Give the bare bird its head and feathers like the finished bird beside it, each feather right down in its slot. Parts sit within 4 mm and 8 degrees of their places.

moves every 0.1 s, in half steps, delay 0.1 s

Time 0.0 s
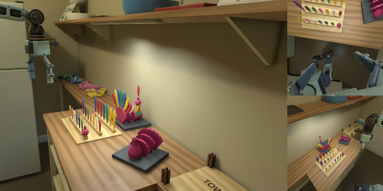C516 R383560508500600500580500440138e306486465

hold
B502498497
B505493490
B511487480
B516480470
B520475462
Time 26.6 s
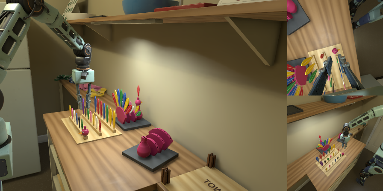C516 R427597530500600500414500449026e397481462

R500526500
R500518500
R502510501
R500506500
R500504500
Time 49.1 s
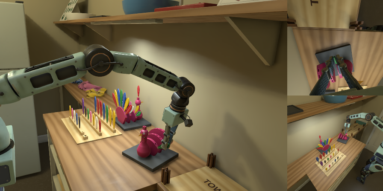C516 R529620476483597516431500428018e464524433

R499488502
R496468502
R491440506
R485414512497502498500
R475404524493504496500
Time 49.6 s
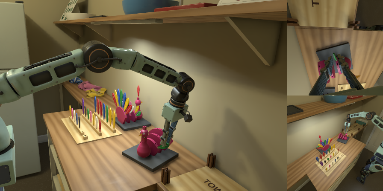C516 R528611477484597516430500428020e460517433

R462406537493504496500
R447432549493502496500e456440516
R433458562493502496500
R422486571493502496500
R421506573493504496500
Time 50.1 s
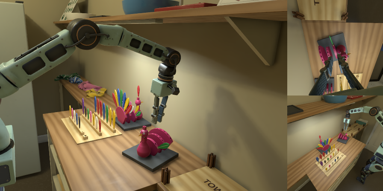C516 R517593488489599511428500430020e450503438

R427530567493504496500
R436554561493504496500
R443574554493504496500
R449580548494504494500
R456574538494504494500
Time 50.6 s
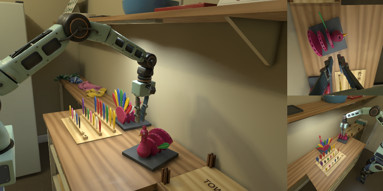C516 R498603506493600505426499433020e440500449

R469556530495502497500
R481536518497502498500
R493516507
hold
hold
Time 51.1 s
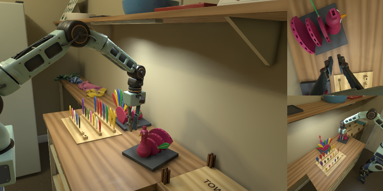C516 R491616513497600501424498435020e438505457

hold
hold
B500505500
B500512500
B500521500
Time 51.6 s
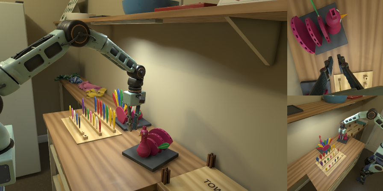C516 R490616513497600502424499435020e437505458

B499527501
B499529501
B500529500
B500526500
B500520500
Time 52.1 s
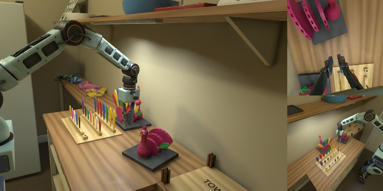C516 R483616527497600501424499435020e430505470

B500511500
hold
hold
hold
hold
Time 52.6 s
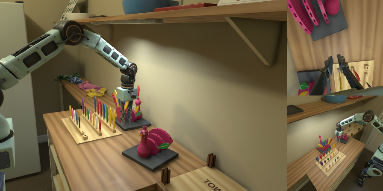C516 R481616530497600501424498435020e428505475

hold
hold
R478496507
R452490514
R424482525493502496500
R409480534489506491500
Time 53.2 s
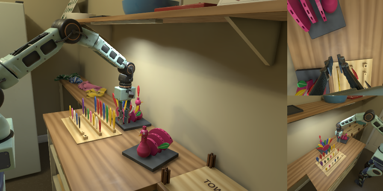C516 R476615532497600502424498435020e425502475

R400480540484508487500
R399480544481510485500
R403482549479512484500
R406484556479512484500
R415488568479510484500
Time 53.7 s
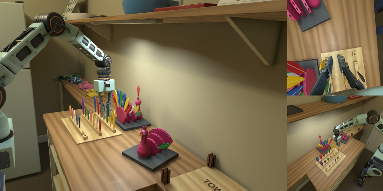C516 R448609545509598485418499442020e400500489

R430494578481510485500
R447504573486508488500
R461510560493504493500
R474514540498502496500
R484514525
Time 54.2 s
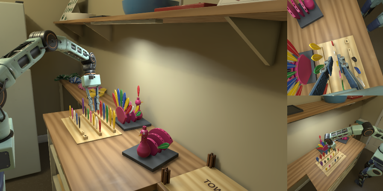C516 R433608562518594472415501448020e392517502

R491512513500500500500
R494508506
hold
hold
hold
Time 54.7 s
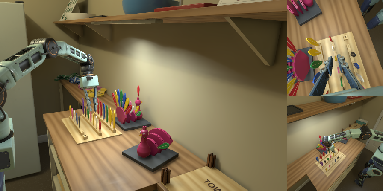C516 R430611566518594471414501448020e391523505

hold
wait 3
R503520502
R505540503
R504552501
R502550501500502500500
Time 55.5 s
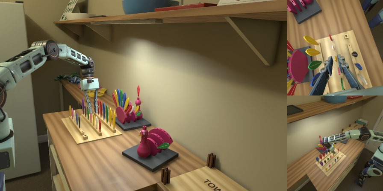C516 R430618566518594471414501448020e391527506

R500540500
R500524500
R500510500
R500502500
hold
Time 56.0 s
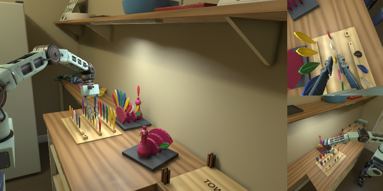C516 R430624566518594471414501449020e392531507

R500498500500500500480
hold
R500500500
hold
hold
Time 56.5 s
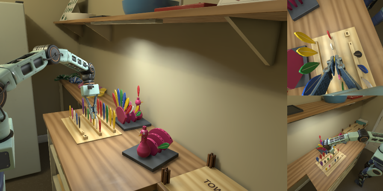C516 R430624566518594471414501449003e392530507

hold
hold
R500492500
R500482500
R500468500
R503458499
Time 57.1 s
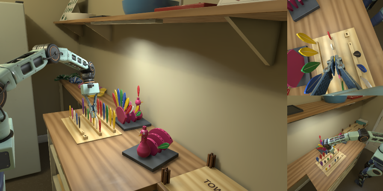C516 R430621566518594471414501449003e392529507

R512436496500498500500
R526416493502498501500
R539408487504498505500
R548410481507496507500
R561422466509496508500
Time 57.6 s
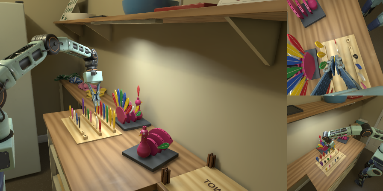C516 R439599563516596475415500447003e395515500

R569440452507496507500
R577462440507496507500
R579478434507496507500
R579488427509494508500e546450441
R579494427511494509500
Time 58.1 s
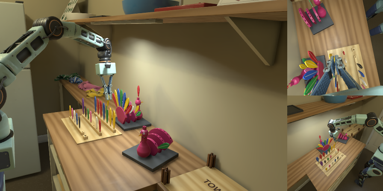C516 R457589549510598483417499444003e403502489

R580500425512494508500
R577504426512494508500
R575506425511494509500
R578510424512494510500
R580512425514494512500
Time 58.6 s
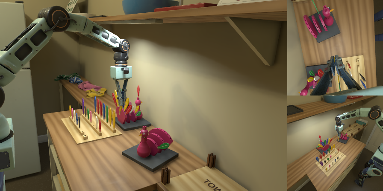C516 R478589528503600494421498439003e415493474

R577514426512492510500
R578516424512492510500
R575516425512494510500
R576516423512494510500
R576518428513494509500
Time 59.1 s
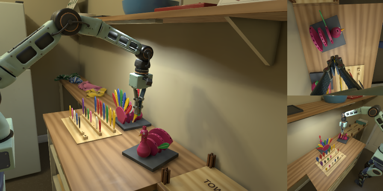C516 R498594507493600506425498434003e431495461

R577522426513494509500
R578522424512494508500
R576524428511494509500
R572528430509496508500
R563532441508496505500
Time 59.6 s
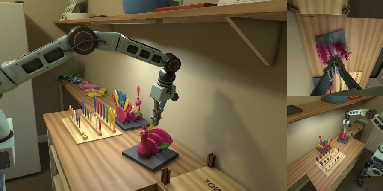C516 R519599487483597516430499429003e448510448

R547528454505498503500
R530522472
R518520483
R509514494
R504510498
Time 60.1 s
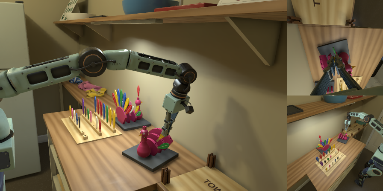C516 R528606477481596519430500428003e457527442

R501504498
hold
hold
hold
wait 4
R498502503502498501500
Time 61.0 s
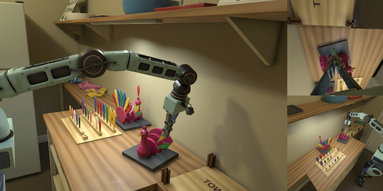C516 R528607477481596518430500428003e457527442

R495506504
R495508504
R495508504
R495508504
R495508504
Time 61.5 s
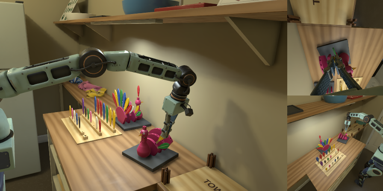C516 R527608478480596519431500428003e457527443

R497508505
R497508505
R495510504
R495510504
R495508504501500498500
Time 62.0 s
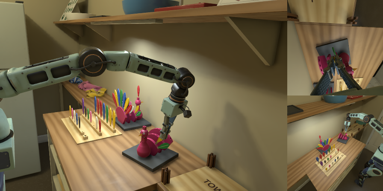C516 R526611479480596519431500428003e457526443

R497508505
R497506505
R497508505
R497508505
R497506505
